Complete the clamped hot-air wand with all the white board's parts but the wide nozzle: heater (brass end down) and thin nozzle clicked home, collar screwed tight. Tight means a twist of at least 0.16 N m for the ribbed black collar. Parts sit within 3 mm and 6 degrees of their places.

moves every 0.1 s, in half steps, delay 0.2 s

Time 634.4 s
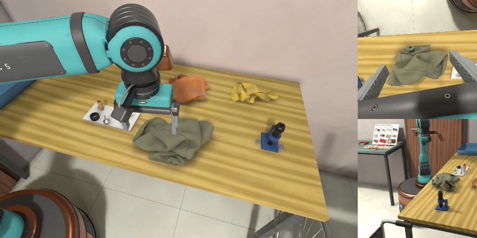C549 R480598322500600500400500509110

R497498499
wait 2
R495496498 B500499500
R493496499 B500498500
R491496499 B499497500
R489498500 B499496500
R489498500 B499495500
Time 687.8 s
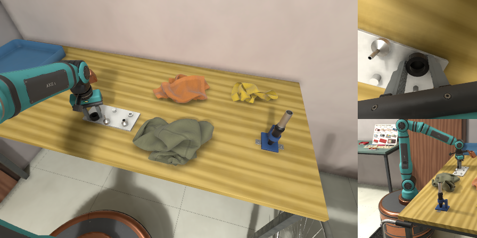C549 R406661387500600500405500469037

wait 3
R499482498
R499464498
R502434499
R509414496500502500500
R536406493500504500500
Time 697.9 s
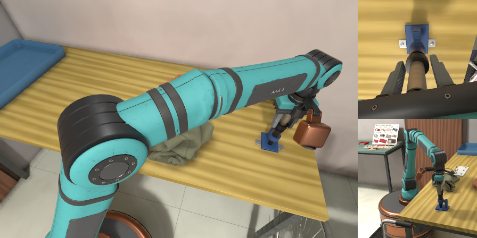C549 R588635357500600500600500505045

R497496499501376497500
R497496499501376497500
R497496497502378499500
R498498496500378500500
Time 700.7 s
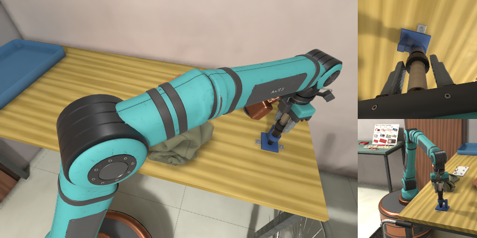C549 R588634357500600500522500403038

hold
R497496499500526500500
R497498499500568500504
R497498499500604500500
R497498499500620500500
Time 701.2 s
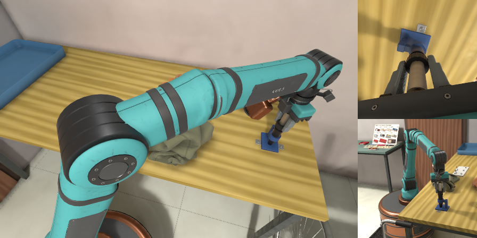C549 R588634357500600500519500402037

R497498499500622500500
R497498499500622500500
R497498499500622500500
R497498499500624500500
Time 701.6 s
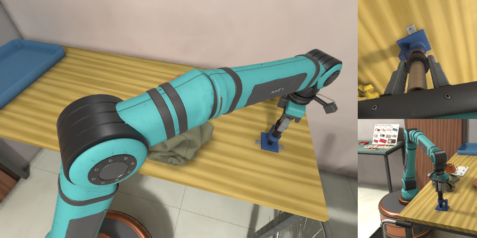C549 R588635357500600500441500420037

R497498499500624500500
R497496499502624499500
R497496499502622499500
R497496499502624499500
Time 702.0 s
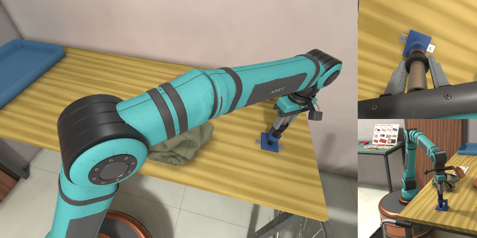C549 R588635357500600500403500477037

R497496499500624500500
R497496499500624500500
R497496499502622499500
R497496499502622499500
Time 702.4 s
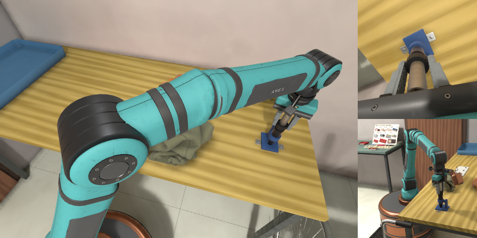C549 R588635357500600500422500563037

R497496499502622499500
R497496499500624500500
R497496499500624500500
R497496499502624499500
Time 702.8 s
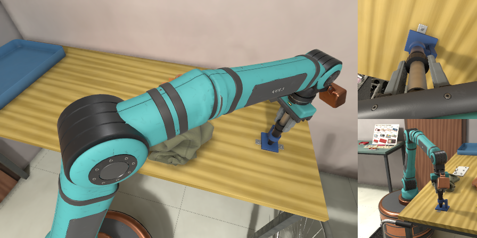C549 R588635357500600500491500600037

R497496499502622499500
R497496499500622500500
R497496499502624499500
R497496499502624499500
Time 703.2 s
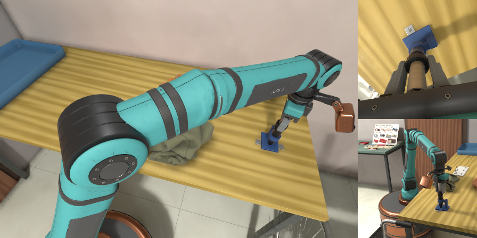C549 R588635357500600500566500576037

R497496499500624500500
R497496499500622500500
R497496499502598499500
R497496499502556499500
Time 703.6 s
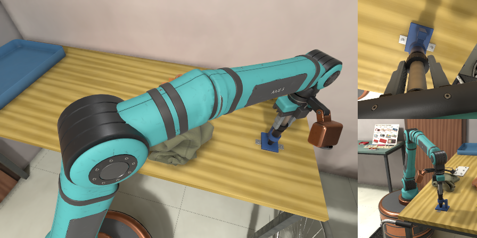C549 R588635357500600500600500505037

hold
R497496499500504500500
hold
hold
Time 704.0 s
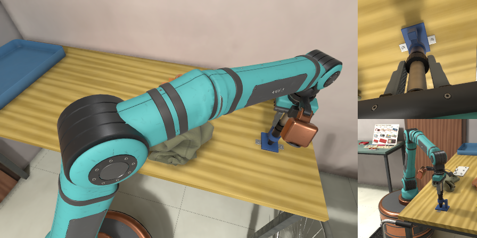C549 R588635357500600500596500471037

hold
R497496499499500498510
R497496499499500498508
hold
hold
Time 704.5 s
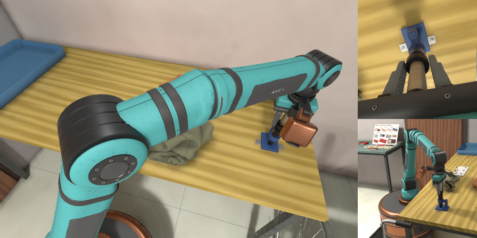C549 R588635357500600500595500470045

R499498498500476500500
R499498498500432500500
R499496498500396500500
R497496499500380500500
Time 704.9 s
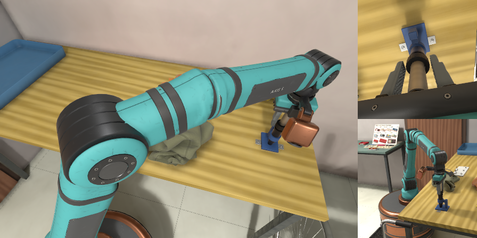C549 R588635357500600500598500479045

R497496499500376500500
R497498499500376500500
R498496496500376500500
R498496496500378500500
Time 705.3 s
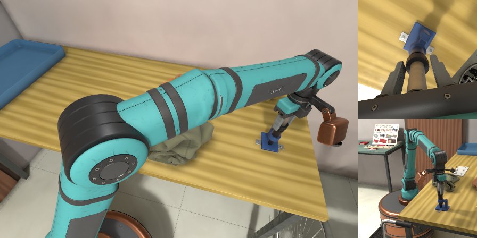C549 R588635357500600500579500561045

R497496497502378499500
R497496499502378499500
R497496499502376499500
R499496498499376498500
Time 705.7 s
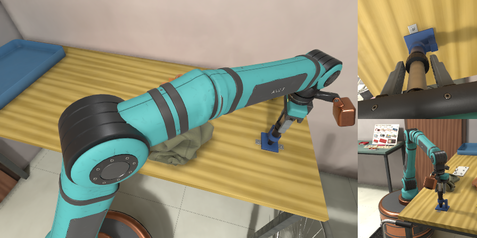C549 R588635357500600500521500598045

R499498498500376500500
R497496499500378500500
R497498499500378500500
R497496499502378499500
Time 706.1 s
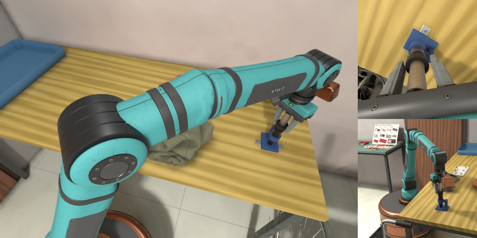C549 R588635357500600499436501576045

R498496496500376500500
R498496496501376502500
R499498498501376502500
R497498499501378502500
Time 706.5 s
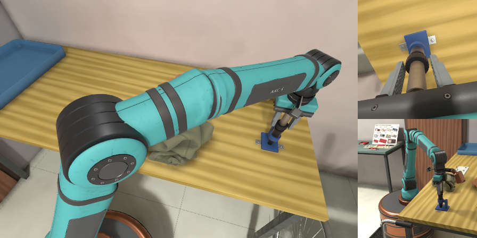C549 R588635357501600500401501516045

R497496499500378500500
R497496499500378500500
R499496498500376500500
R499498498500376500500
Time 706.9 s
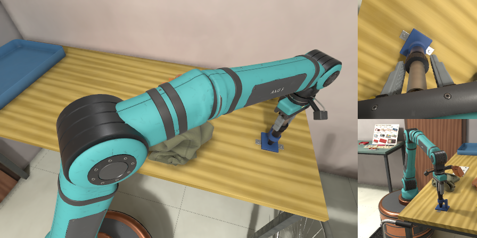C549 R588635357500600500426500433045

R499498498500378500500
R497496499498378501500
R497496499498402501500
R497496499500444500500
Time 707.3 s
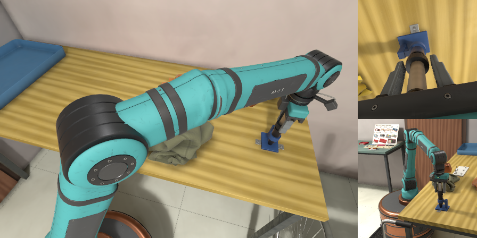C549 R588635357500600500497500400045

R497498499500480500500
hold
hold
hold
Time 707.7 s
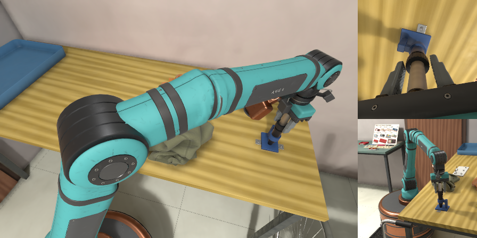C549 R588635357500600500523500403045

R498496496500502500485
hold
hold
hold
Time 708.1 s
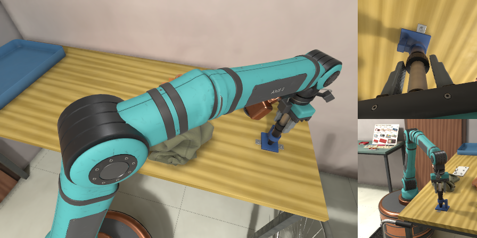C549 R588635357500600500522500402037

R497496499499524498500
R497496499500566500500
R497496499500604500504
R497496499500620500500
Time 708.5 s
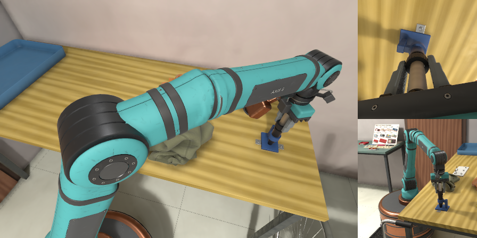C549 R588635357500600500513500401037

R497496499500622500500
R497496499500622500500
R499496498500624500500
R499496498500624500500
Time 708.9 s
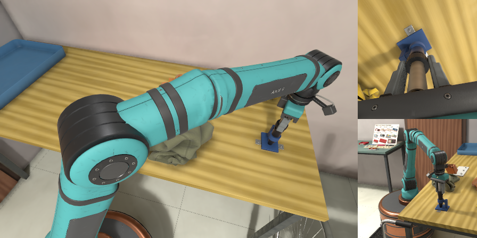C549 R588635357500600500441500420037

R497496499500624500500
R497496499500622500500
R497496499500622500500
R497496499500622500500
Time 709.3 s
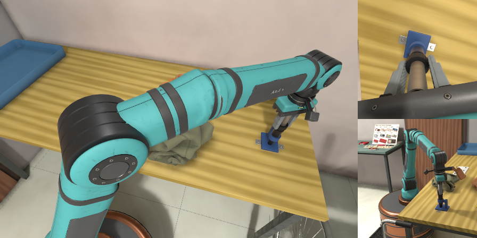C549 R588635357500600500401500487037

R497496499500624500500
R497496499500624500500
R497496499500624500500
R497496499500622500500
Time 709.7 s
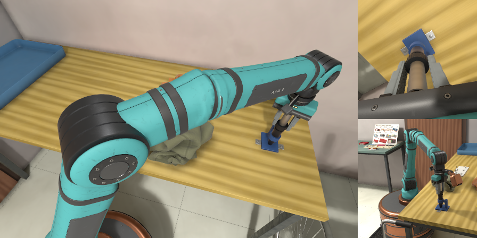C549 R588635357500600500429500570037

R497496499500622500500
R497496499500624500500
R497496499500624500500
R497496499500624500500
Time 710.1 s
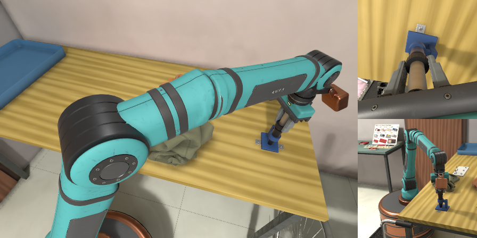C549 R588635357500600500501500600037

R497496499500622500500
R497496499500622500500
R497496499500624500500
R497496499500624500500
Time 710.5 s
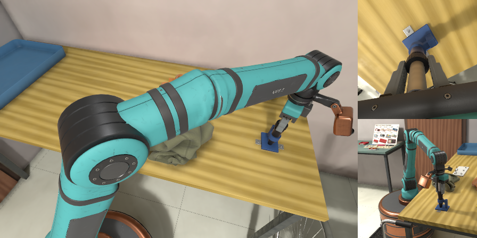C549 R588635357500600500573500569037

R497496499500624500500
R497496499500622500500
R497496499500598500500
R497496499500556500500
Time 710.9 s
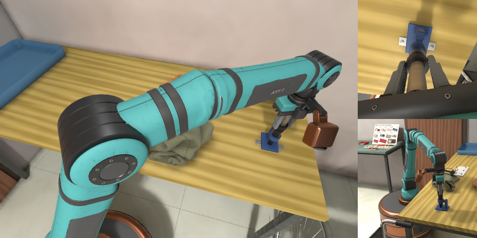C549 R588635357500600500600500495037

hold
hold
hold
R497496499500500500510
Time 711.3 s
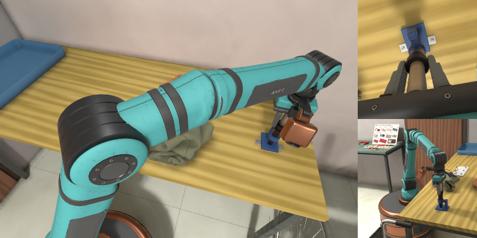C549 R588635357500600500596500470037

R497496499500500500508
hold
hold
R499496498499492498500
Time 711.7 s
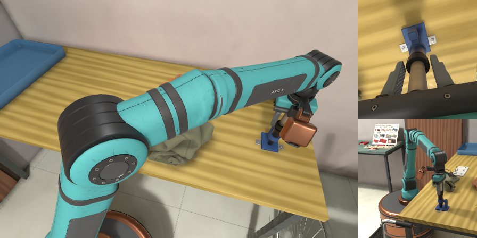C549 R588635357500600500596500470045

R499496498499456498500
R497496499500414500500
R497496497500386500500
R499498498500378500500
R499496498500376500500
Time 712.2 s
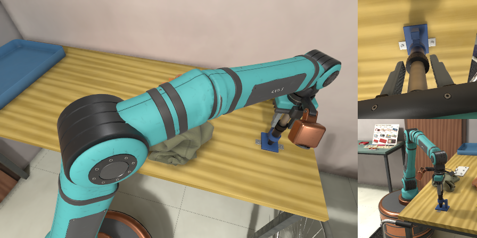C549 R588635357500600500600500505045

R497498499500376500500
R497496497502376499500
R497496497502376499500
R499496498502376499500
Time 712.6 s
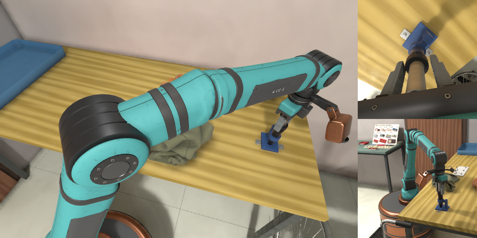C549 R588635357500600500565501576045

R499498498499378498500
R497496499499378498500
R497496499500378500500
R497496499500376500500
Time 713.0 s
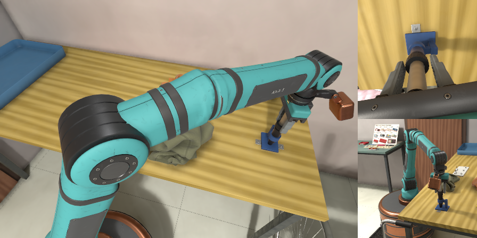C549 R588635357500600500491501600045

R499498498500376500500
R497496497502376499500
R497496497501378502500
R499496498501378502500
